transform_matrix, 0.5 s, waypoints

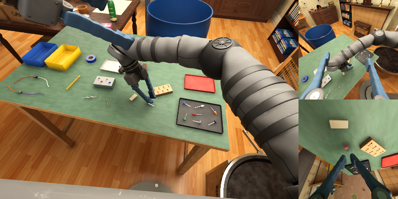R 493 26 54, -20 -45 -87, 92 -40 -1, 14. L 418 109 427, 56 -61 -56, -81 -55 -22, 124. Camera 94 5 578, 60 4 -80, 7 -100 0
right matrix: 0.347 0.915 -0.205 0.493 0.795 -0.403 -0.454 0.026 -0.498 -0.005 -0.867 0.054; gripper: 0.014
left matrix: 0.171 -0.808 0.564 0.418 -0.580 -0.545 -0.605 0.109 0.797 -0.223 -0.562 0.427; gripper: 0.124

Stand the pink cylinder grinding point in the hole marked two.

right matrix: 0.312 0.934 -0.175 0.491 0.807 -0.358 -0.469 0.026 -0.501 0.005 -0.866 0.016
